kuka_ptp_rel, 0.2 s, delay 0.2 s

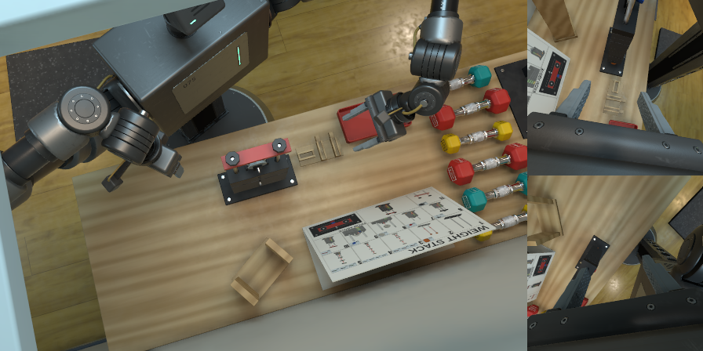R joints 159 42 -90 141 -68 67 91, 243 -226 420, 0 0 -100, -92 -39 0, 80. L joints 128 44 -125 111 -37 50 -119, 449 180 286, -27 -58 -77, -91 40 1, 72. Torso joints 698. Base. Camera 529 -188 1311, -14 12 -98, 65 76 0

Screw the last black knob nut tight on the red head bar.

END
